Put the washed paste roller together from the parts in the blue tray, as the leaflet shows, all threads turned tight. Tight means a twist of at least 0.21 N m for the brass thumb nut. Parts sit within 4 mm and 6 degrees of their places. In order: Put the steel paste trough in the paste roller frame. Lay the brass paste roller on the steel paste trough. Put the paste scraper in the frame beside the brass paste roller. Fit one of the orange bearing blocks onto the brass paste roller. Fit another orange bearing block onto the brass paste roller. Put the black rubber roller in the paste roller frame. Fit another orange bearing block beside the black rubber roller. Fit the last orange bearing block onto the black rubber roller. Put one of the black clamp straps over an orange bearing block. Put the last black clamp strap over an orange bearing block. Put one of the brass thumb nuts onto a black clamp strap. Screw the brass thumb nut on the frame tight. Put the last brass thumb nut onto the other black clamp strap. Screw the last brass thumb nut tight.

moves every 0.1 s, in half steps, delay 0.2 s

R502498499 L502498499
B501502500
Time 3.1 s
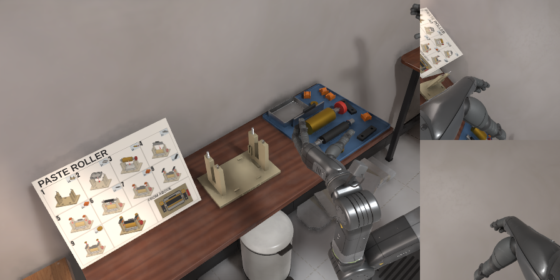C542 R652655539402500521520463591096t515488623i521606624m504606625r487607622l472604602e720738516 L553655424539493592592503461096t515512623i521394624m504394625r487393622l472396602e567737378

B502508499
B504516497
R495498498 B506525495
L492502496 B508533494
B510541493
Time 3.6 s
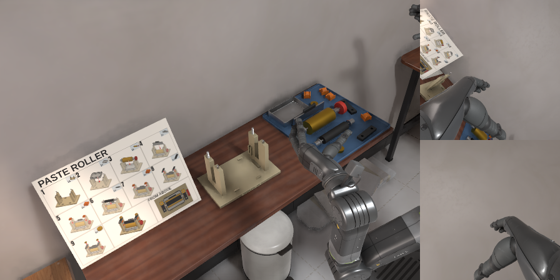C542 R649655538402500522520463591096t515488623i521606624m504606625r487607622l472604602e718738515 L550655423540494592592503460096t515512623i521394624m504394625r487393622l472396602e564737377

B511547492
B513553491
B514557490
B516562489
B516566488
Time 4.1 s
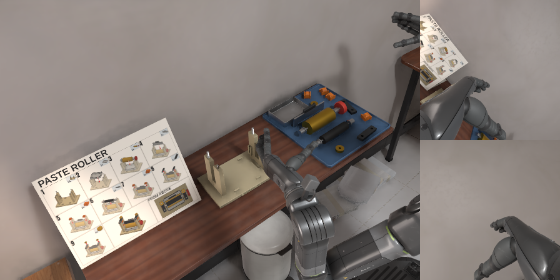C542 R628655527403500525523463590096t515488623i521606624m504606625r487607622l472604602e695738502 L524655415543493590590503457096t515512623i521394624m504394625r487393622l472396602e537737369

B517567488
B517568488
B517568488
B517568487
B517566488
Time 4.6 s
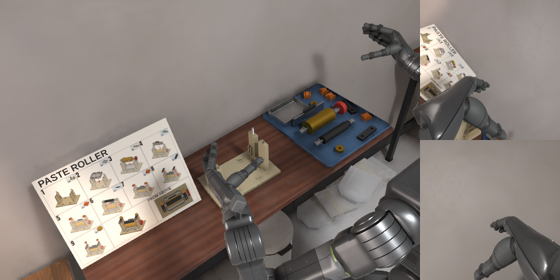C542 R602655515404501529527463589096t515488623i521606624m504606625r487607622l472604602e671738489 L494655408546493588589503454096t515512623i521394624m504394625r487393622l472396602e509737362

B516564489
B515560489
B513555490
B512550491
B511543493
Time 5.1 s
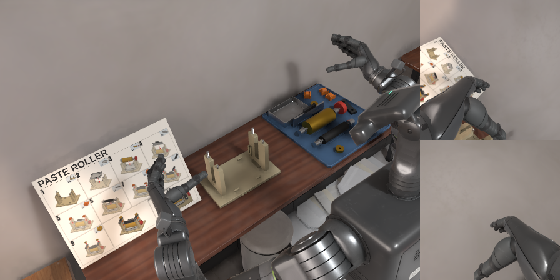C542 R574655504406501533530463588096t515488623i521606624m504606625r487607622l472604602e643738475 L462655401550493586587503450096t515512623i521394624m504394625r487393622l472396602e475737355

B509536494
B507529495
B505521496
B503512498
hold
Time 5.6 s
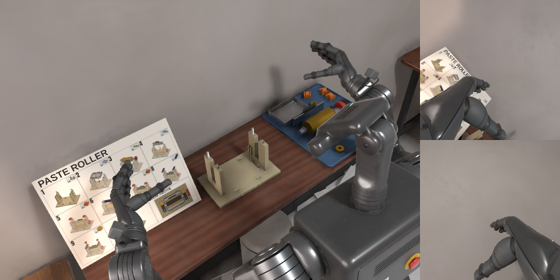C542 R557655498406501535533463587096t515488623i521606624m504606625r487607622l472604602e623738466 L443655398552493585585503448096t515512623i521394624m504394625r487393622l472396602e451737351

hold
hold
hold
hold
R504502501501500496500
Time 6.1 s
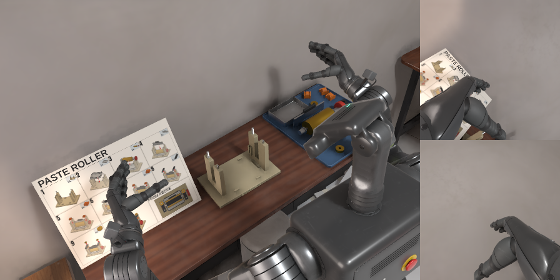C542 R557655498406500535533463587096t515488623i521606624m504606625r487607622l472604602e621738465 L443655398552494585585503448096t515512623i521394624m504394625r487393622l472396602e450737351

R511506502500498489500
R524514507502498480500 L504496501
R531520508503496471500
R538524510504496463500
R538526510504494458500
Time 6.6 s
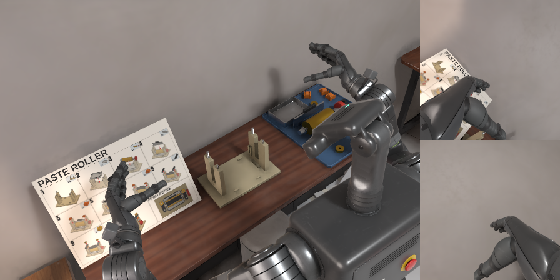C542 R560658499407511534527458587096t515488623i521606624m504606625r487607622l472604602e630736465 L442655398552493585585503448096t515512623i521394624m504394625r487393622l472396602e450737351

R536528513504494458500
R533530514504494458500
R528534518502494459500
R521540522502494457500
R510546528504494456500
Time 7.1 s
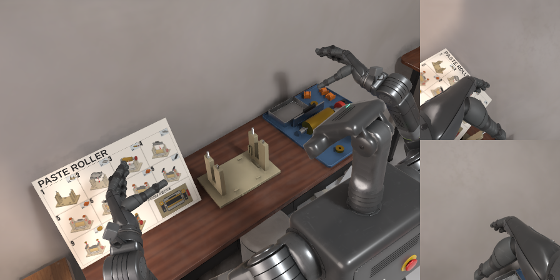C542 R568665501413538531508450586096t515488623i521606624m504606625r487607622l472604602e646729463 L442655398552493585585503448096t515512623i521394624m504394625r487393622l472396602e450737351

R500552536504494458500
R488558543502494459500
R481562547502494459500
R477564549502492457500
R477566549502492459500
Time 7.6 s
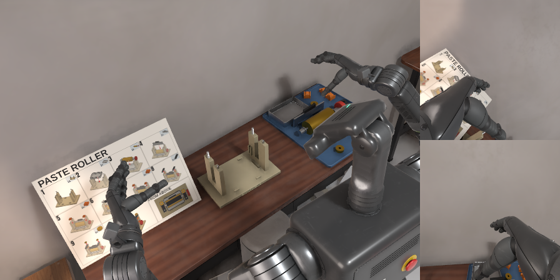C542 R568681511432568528483449584096t515488623i521606624m504606625r487607622l472604602e656719462 L442655398552493585585503448096t515512623i521394624m504394625r487393622l472396602e450737351

R477568549502494457500
R477568549504494458500
R477566549504492458500
R476566547502492459500
R477562544503494461500
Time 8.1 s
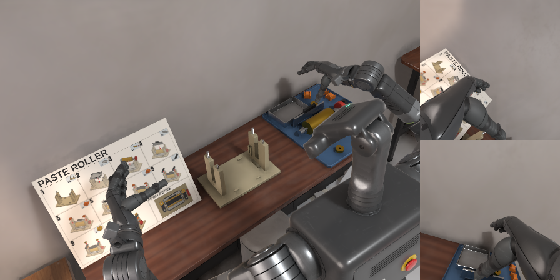C542 R564698522459587526461457581096t515488623i521606624m504606625r487607622l472604602e652715468 L442655398552493585585503448096t515512623i521394624m504394625r487393622l472396602e450737351

R480556539503494465500
R485542529501496474500
R491526518502498482500
R496510508
R501502502501500497500
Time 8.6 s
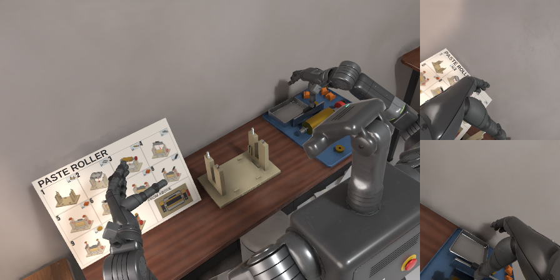C542 R560711531481595526447468579096t515488623i521606624m504606625r487607622l472604602e643715473 L442655398552493585585503448096t515512623i521394624m504394625r487393622l472396602e450737351

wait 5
R502496499
hold
hold
hold
R497506503497500499500
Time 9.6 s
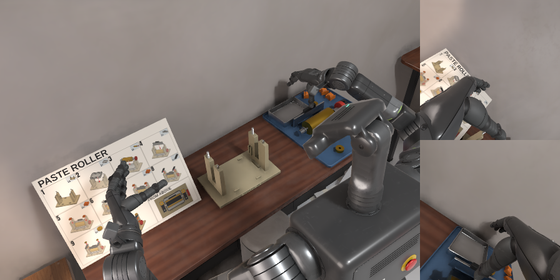C542 R560711531482595526447468579096t515488623i521606624m504606625r487607622l472604602e643715473 L442655398552493585585503448096t515512623i521394624m504394625r487393622l472396602e450737351

R489516512492500494500
R477534525486500490500
R468548535478500486500
R462558541475500483500
R463558541475500483500
R470544530483500487500
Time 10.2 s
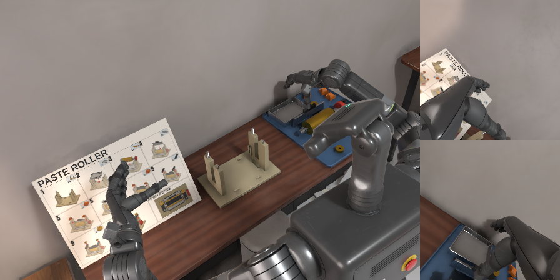C542 R556719536489598515445481582096t515488623i521606624m504606625r487607622l472604602e632715477 L442655398552493585585503448096t515512623i521394624m504394625r487393622l472396602e450737351

R481528519488500491500
hold
R499502503
hold
R502500499500500500500
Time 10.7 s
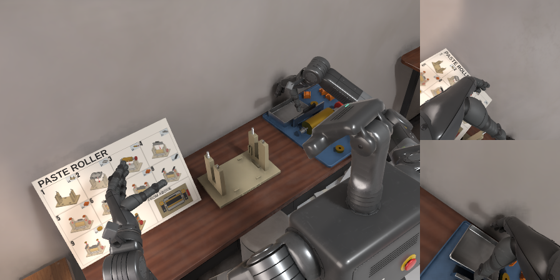C542 R550727541498600503444496583096t515488623i521606624m504606625r487607622l472604602e624714480 L442655398552493585585503448096t515512623i521394624m504394625r487393622l472396602e450737351

hold
R501504497
R502514495
R502528495
R503542497
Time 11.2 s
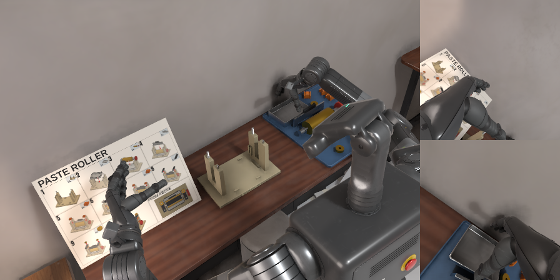C542 R550728541498600503444496583096t515488623i521606624m504606625r487607622l472604602e624715480 L442655398552493585585503448096t515512623i521394624m504394625r487393622l472396602e450737351

R502544499
R502550499
R504552499500498500500t501510503i500495501m500495500r500495500l500497502
L504498505
Ri500495501m500495500r500495500l500497502
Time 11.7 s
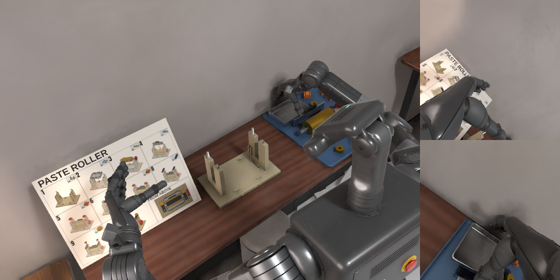C542 R549731541498600502444497583096t513481620i521605624m504606625r487607622l472604602e622715479 L442655397552493585585503448096t515512623i521394624m504394625r487393622l472396602e450737351

Ri500496500m500495500r500495500l500496502
Rm500495500
Rt502514504i500498500m500497500
Rt502515504i500499500
Rt502523505i500494501m500498500
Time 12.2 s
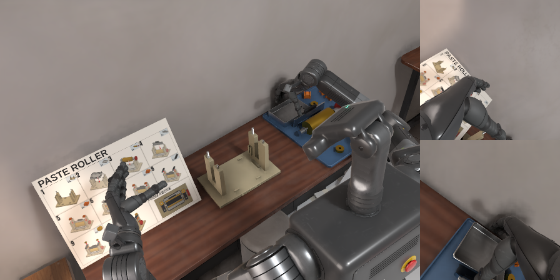C542 R550732541500600499443501582096t513482621i521597625m504597625r488598622l472598605e622715480 L442655397552493585585503448096t515512623i521394624m504394625r487393622l472396602e450737351

Rt502532506i500490501m500495500
Rt502535505i500489501m500494500
R505548502t502533504
Rt502512502i500509499m500504500
Rt503513502
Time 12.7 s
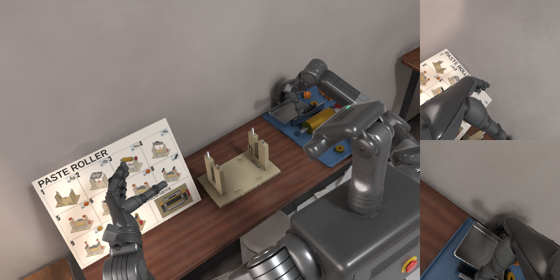C542 R550731540500600499443501582087t513487622i521586627m504592625r488598622l472598606e622715480 L442655397552493585585503448096t515512623i521394624m504394625r487393622l472396602e450737351

Rt503514502
Rt503517503
Rt504515504i500505500m500505500r500504500l500503499
R503544503t504516504i500505500
R503534503t504518505
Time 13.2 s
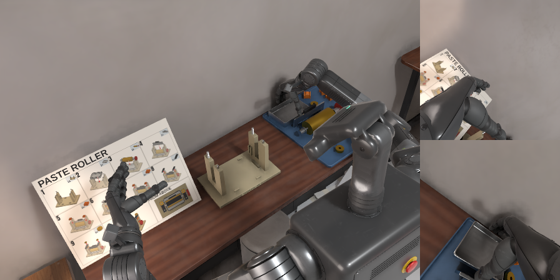C542 R550731540500600499443501582095t513487622i521597626m504597625r488598622l472598605e622715480 L442655397552493585585503448096t515512623i521394624m504394625r487393622l472396602e450737351

R503518503t504520505
R503504503t505522505
R503496501t504521505
R501494502t503519504
Rt500502500
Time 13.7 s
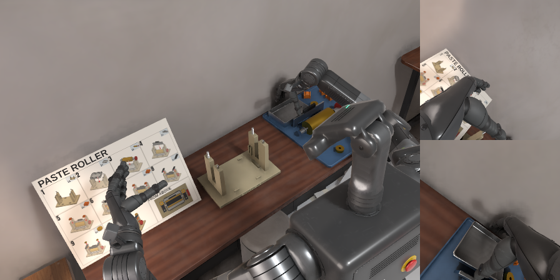C542 R550730541500600500443500582094t516492624i521601626m504601625r488601622l472600605e623715480 L442655398552493585585503448096t515512623i521394624m504394625r487393622l472396602e450737351

Rt498489498
R501504497t497487497
R501510497t498491498
R502518499
R502516499t500496499i500502499m500503500r500503500l500503498
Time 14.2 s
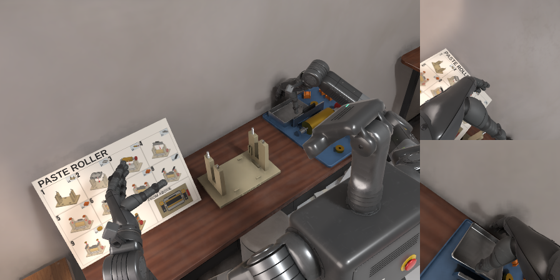C542 R550731541498600503443496582091t516495625i521601626m504601625r488601622l472600605e624716479 L442655398552493585585503448096t515512623i521394624m504394625r487393622l472396602e450737351

R502510499t500495499i500505499m500505500r500505500l500505497
Rt500495499
hold
Rm500501500r500501500
hold
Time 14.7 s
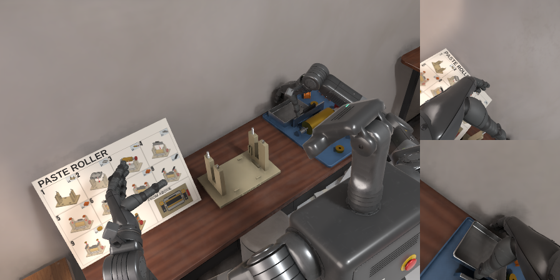C542 R550733541497600503443496582096t515489623i521605624m504605625r487606622l473601604e624717478 L442655398552493585585503448096t515512623i521394624m504394625r487393622l472396602e450737351

hold
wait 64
R502506499
R504514499
R504520499
R502516499
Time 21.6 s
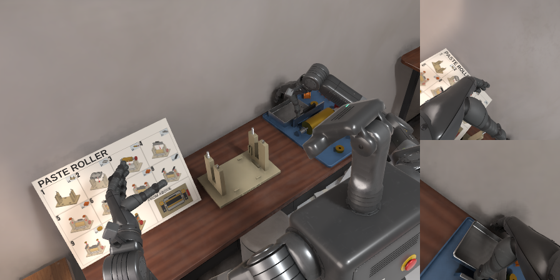C542 R550734541497600503443496582096t515488623i521606624m504606625r487607622l472603603e625718478 L442655398552493585585503448096t515512623i521394624m504394625r487393622l472396602e450737351

R500510500
hold
hold
Rt500506502i500493501m500497500r500497500l500497502
Ri500491501m500495500r500495500l500496502
